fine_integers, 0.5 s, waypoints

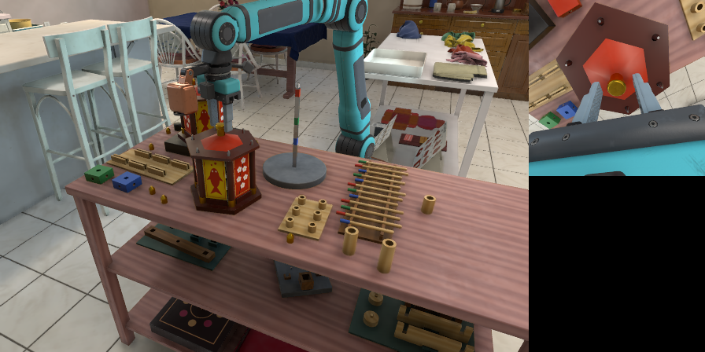R 764 -260 977, 0 0 -100, 38 93 0, 45. Camera 1522 172 1336, -79 -33 -51, -38 93 0
76359,-26036,97719,-5997,-30785,-15,4540

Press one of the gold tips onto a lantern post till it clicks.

79155,-20672,101153,-5997,-30798,-19,3640
